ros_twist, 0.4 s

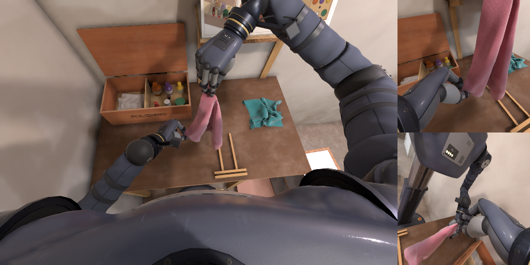R 385 -65 432, -18 22 -96, -64 71 28, 0, tips 15 37 125, 24 49 125, 7 49 126, -10 43 56, -22 42 51. L 363 20 201, 2 -51 -86, -99 8 -7, 0, tips 14 -39 125, 24 -48 125, 6 -50 126, -10 -43 56, -22 -42 51. Base. Head -6 66. Camera 110 -6 783, 41 -4 -91, -10 -100 0

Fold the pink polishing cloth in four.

right_twist: {linear: {x: 0.000, y: 0.000, z: 0.000}, angular: {x: 0.00, y: 0.00, z: 0.00}}
right_gripper: {position: 0.000}
right_thumb: {thumb_x: 0.000, thumb_y: 0.000, thumb_z: 0.000}
right_index: {index_x: 0.000, index_y: 0.000, index_z: 0.000}
right_middle: {middle_x: 0.000, middle_y: 0.000, middle_z: 0.000}
right_ring: {ring_x: 0.000, ring_y: 0.000, ring_z: 0.000}
right_little: {little_x: 0.000, little_y: 0.000, little_z: 0.000}
left_twist: {linear: {x: 0.000, y: 0.000, z: 0.000}, angular: {x: 0.00, y: 0.00, z: 0.00}}
left_gripper: {position: 0.000}
left_thumb: {thumb_x: 0.000, thumb_y: 0.000, thumb_z: 0.000}
left_index: {index_x: 0.000, index_y: 0.000, index_z: 0.000}
left_middle: {middle_x: 0.000, middle_y: 0.000, middle_z: 0.000}
left_ring: {ring_x: 0.000, ring_y: 0.000, ring_z: 0.000}
left_little: {little_x: 0.000, little_y: 0.000, little_z: 0.000}
cmd_vel: {linear: {x: 0.000, y: 0.000}, angular: {z: 0.000}}
head: {pan: 0.00, tilt: 0.00}
